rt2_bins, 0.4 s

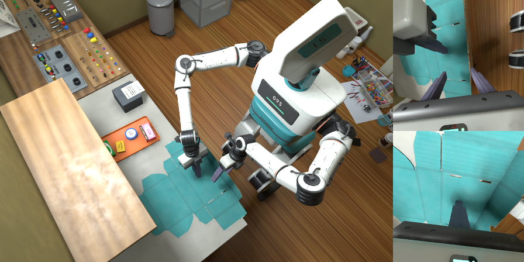R 492 -30 818, 1 35 -94, -100 1 -1, 0. L 425 46 872, 35 0 -94, -94 1 -35, 76. Base. Camera 807 281 2120, -31 -34 -89, -80 60 4

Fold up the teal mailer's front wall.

0 128 128 128 128 128 128 255 127 128 127 128 128 128 105 128 128 128
